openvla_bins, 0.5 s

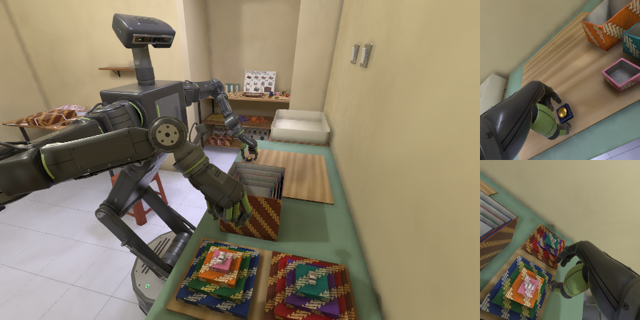R -29 129 485, -1 88 48, 97 13 -22, 38, tips 15 20 124, 24 74 126, 6 73 125, -10 40 66, -22 39 60. L 53 -13 1202, 0 89 47, -97 -11 22, 29, tips 15 -16 124, 15 -77 125, 6 -44 74, -10 -40 66, -22 -39 60. Base. Camera 581, 0 -88 -47

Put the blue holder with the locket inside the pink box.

128 128 128 128 128 128 100 128 128 128 128 128 128 128 128 128 128 128 128 128 128 128 128 129 129 128 128 128 56 128 123 128 128 132 128 128 128 128 128 128 128 128 128 128 128 128 128
